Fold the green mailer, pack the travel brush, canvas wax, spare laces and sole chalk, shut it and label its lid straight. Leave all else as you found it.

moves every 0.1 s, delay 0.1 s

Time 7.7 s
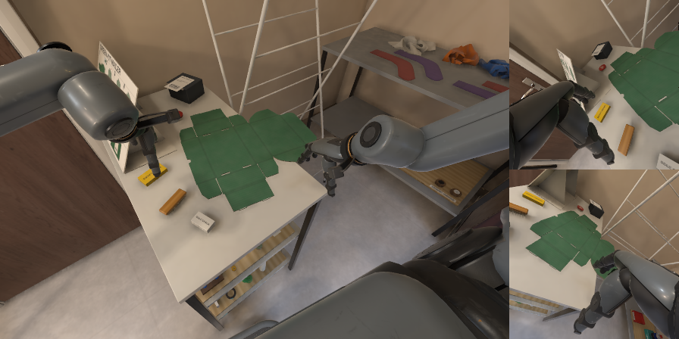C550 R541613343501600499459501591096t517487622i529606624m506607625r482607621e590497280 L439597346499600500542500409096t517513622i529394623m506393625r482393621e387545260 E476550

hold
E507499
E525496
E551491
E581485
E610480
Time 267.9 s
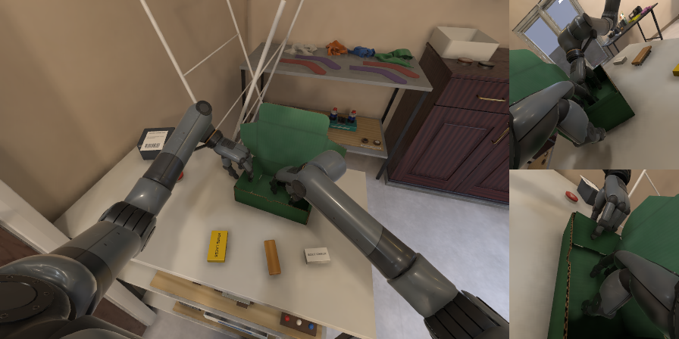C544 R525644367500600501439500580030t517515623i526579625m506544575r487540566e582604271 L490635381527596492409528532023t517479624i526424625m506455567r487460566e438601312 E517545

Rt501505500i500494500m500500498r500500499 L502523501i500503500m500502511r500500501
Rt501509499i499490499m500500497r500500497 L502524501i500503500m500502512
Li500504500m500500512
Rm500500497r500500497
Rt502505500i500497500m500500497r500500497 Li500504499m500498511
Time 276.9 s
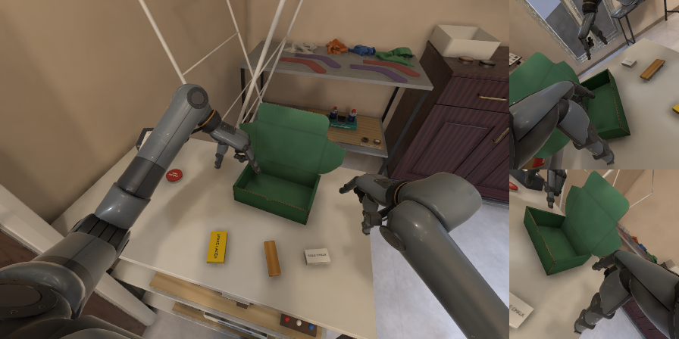C545 R563616335499599510487490599069t517487622i529601625m506544575r487540566e603609233 L488615371505600498401505509078t517513622i529395624m506441611r487460567e425602304 E517545

Lm500468505
Lm500486499
Lm500495500
hold
hold
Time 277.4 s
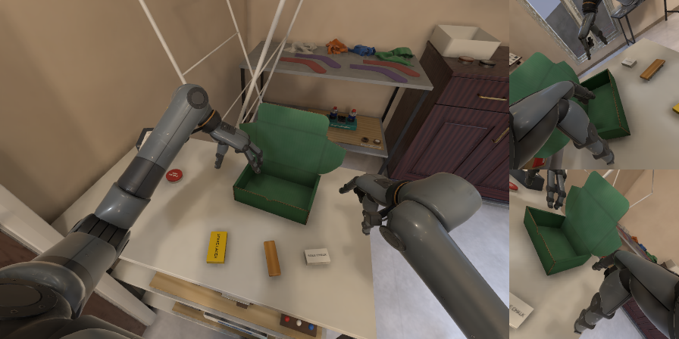C545 R563616335499599510487490599069t517487622i529601625m506544575r487540566e603609233 L488615371505600498401505509096t517513622i529395624m506393625r487460567e425602304 E517545

hold
Rm500501509
Rm500511531
Ri501505498m500538546
Rm500554539
Rm500547519
Rm500531503
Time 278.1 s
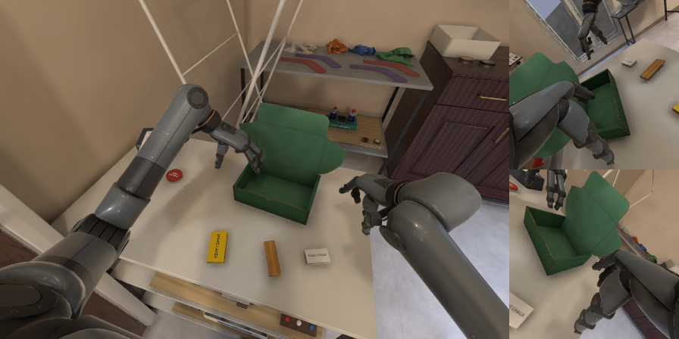C545 R563616335499599510487490599090t517487622i529602625m506586624r487540566e603609233 L488615371505600498401505509096t517513622i529395624m506393625r487460567e425602304 E517545

hold
Rm500507499
hold
Rm500501500
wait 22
Rt500511502i500497500m500494500 L508501485499497500500t500495502i499506501m500506500
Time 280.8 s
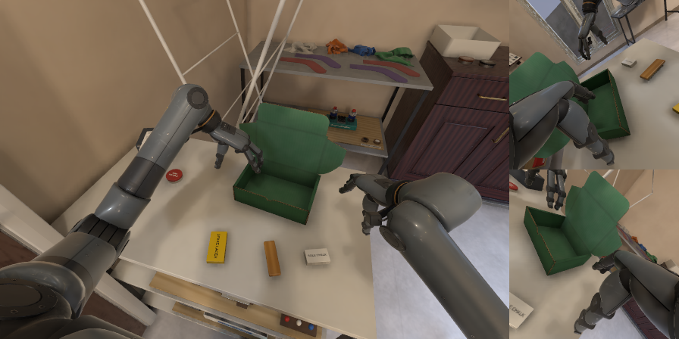C545 R563616335499599510487490599096t517487622i529602625m506607624r487540566e603609233 L488615371505600498401505509096t517513622i529395624m506393625r487460567e425602304 E517545

Rt500517502i499491500m500488500 L516503471498493500500t500489502i499511501m500511500
Rt500516501i499491499m500488500 L519504465498492500500t500489502i499510501m500511500
Rt500511500i499494498m500488500 L519504465498493500500t500490501i499507499m500511500
Rt500510500i499494499m500488500 L519505467498493500500t500489500i499507499m500512500
Ri499490500m500488500 L518506467498493500500t500491500i499508499m500512500
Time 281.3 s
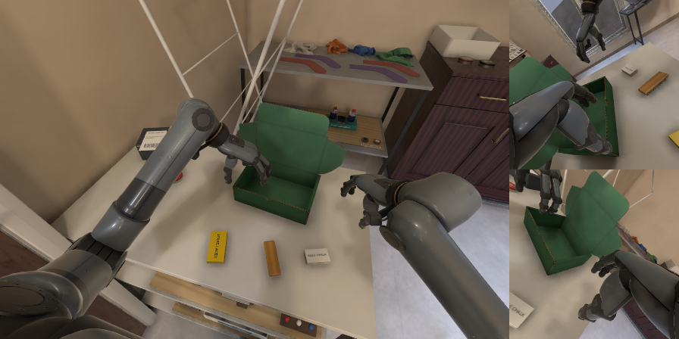C545 R563616335499599510487490599071t517505624i528591625m506594624r487540566e603609233 L495616357505600496400505498078t517501624i528408626m506405625r487460567e424609297 E517545

Ri499494500m500495500 L517508468498495500500t500491500i499510500m500512500
Ri500495500m500495500 L514510469499497500500t500491500i500504500m500505500
Rt500503500i500499500m500498500 L512511471499498500500t500498500i500505500m500504500
Rt501514498i500494500m500493499r500500498 L510513471499498500500t500499500
Rt500500499i500499500m500499500r500500501 L509514472t500498500
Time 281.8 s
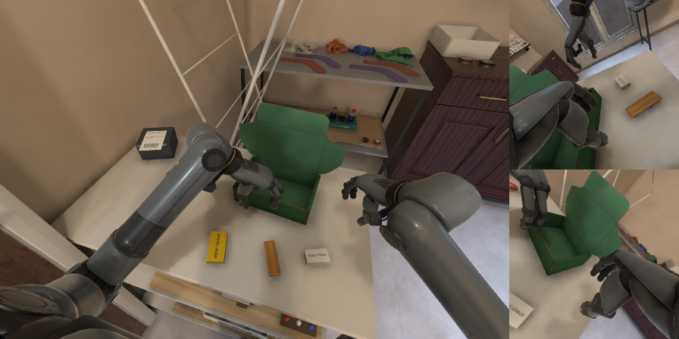C545 R563616335499599510487490599054t517512624i527583625m506582624r487540566e603609233 L504621340505600495401504489053t517488624i527418625m506419625r487460567e423615286 E517545

Rt500497500i500499500r500500501 L509515473
L508515474t500501500e499508479
L507514476t500495499i500504500m500503499r500500499
L505509485t500499500i500501500m500500499r500500501
L502503495t500495499i500502499m500502499r500500499
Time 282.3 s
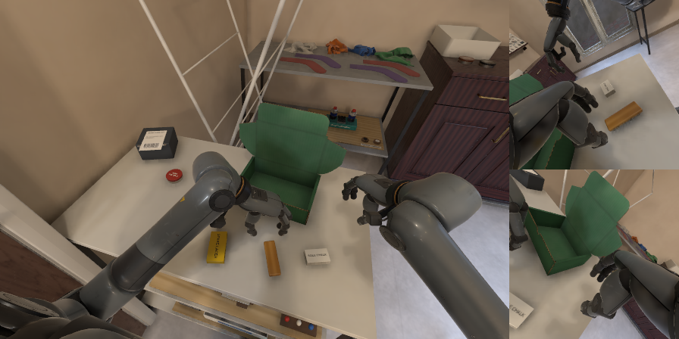C545 R563616335499599510487490599052t517513624i527581625m506581624r487540567e603609233 L509629325505600494401504488047t517486624i526422625m506422624r487460566e422619274 E517545

Lt500501500i500498500m500498501r500500501
Lm500499501
Lt500502500
hold
L500499499
R499499500 L500498498
